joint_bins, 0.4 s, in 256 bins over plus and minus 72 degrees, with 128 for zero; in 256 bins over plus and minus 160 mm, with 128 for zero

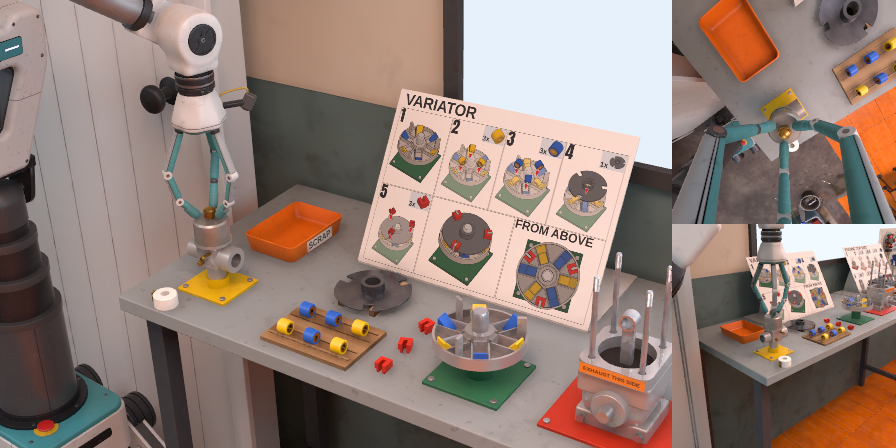R joints 141 3 -123 109 132 -56 138, 492 81 145, 0 0 -100, 50 -87 0, 29, tips 0 -21 199, 18 10 199, -18 11 200. Torso joints 271. Camera 1702 -989 952, -58 66 -47, 77 64 -5

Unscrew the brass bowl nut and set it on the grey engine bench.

128 129 128 128 128 128 126 28 128 132 129 125 126 128 132 125 128 128
